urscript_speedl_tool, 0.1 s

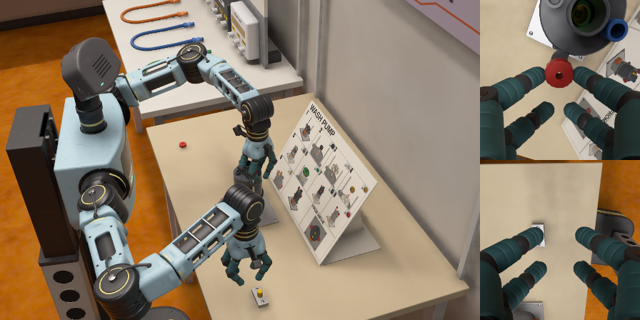R -27 1072 921, 0 100 0, -95 0 -30, 27, tips 19 -22 131, 19 21 131, -19 21 131, -19 -21 131. L 7 1075 1281, -1 100 0, 73 1 68, 22, tips 19 18 132, 19 -20 131, -19 -13 130, -19 12 129. Base. Camera 1277, -3 62 78, 100 4 0

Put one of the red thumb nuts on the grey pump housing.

speedl(in_tool([0.000, 0.000, 0.000, 0.00, 0.00, 0.00]), a=5) # right
rq_move(192) # right
set_thumb([0.000, 0.000, 0.000]) # right
set_index([0.000, 0.000, 0.000]) # right
set_middle([0.000, 0.000, 0.000]) # right
set_ring([0.000, 0.000, 0.000]) # right
speedl(in_tool([-0.002, 0.003, 0.019, 0.00, 0.00, 0.00]), a=5) # left
rq_move(239) # left
set_thumb([0.000, 0.000, 0.000]) # left
set_index([0.000, 0.000, 0.000]) # left
set_middle([0.000, 0.000, 0.000]) # left
set_ring([0.000, 0.000, 0.000]) # left
set_base([0.000, 0.000, 0.00])
